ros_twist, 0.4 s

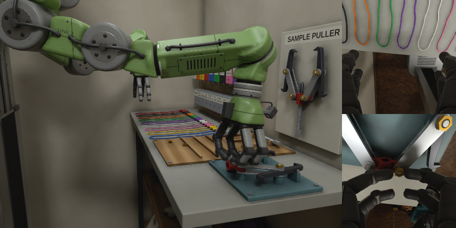R 457 -348 43, -15 -2 -99, 12 -99 0, 15, tips 18 -15 130, 18 15 131, -18 15 130, -18 -15 130. L 393 355 119, 0 0 -100, 0 -100 0, 126, tips 18 74 147, 18 -74 147, -18 -74 147, -18 74 147. Base. Camera 153 -828 259, 30 94 -18, 95 -31 -1

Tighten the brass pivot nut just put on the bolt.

right_twist: {linear: {x: 0.000, y: 0.001, z: 0.000}, angular: {x: 0.00, y: 0.01, z: -0.10}}
right_gripper: {position: 0.007}
right_thumb: {thumb_x: 0.000, thumb_y: 0.009, thumb_z: 0.000}
right_index: {index_x: 0.000, index_y: -0.009, index_z: 0.000}
right_middle: {middle_x: 0.000, middle_y: -0.009, middle_z: 0.000}
right_ring: {ring_x: 0.000, ring_y: 0.007, ring_z: 0.001}
left_twist: {linear: {x: 0.000, y: 0.000, z: 0.000}, angular: {x: 0.00, y: 0.00, z: 0.00}}
left_gripper: {position: 0.126}
left_thumb: {thumb_x: 0.000, thumb_y: 0.000, thumb_z: 0.000}
left_index: {index_x: 0.000, index_y: 0.000, index_z: 0.000}
left_middle: {middle_x: 0.000, middle_y: 0.000, middle_z: 0.000}
left_ring: {ring_x: 0.000, ring_y: 0.000, ring_z: 0.000}
cmd_vel: {linear: {x: 0.000, y: 0.000}, angular: {z: 0.000}}
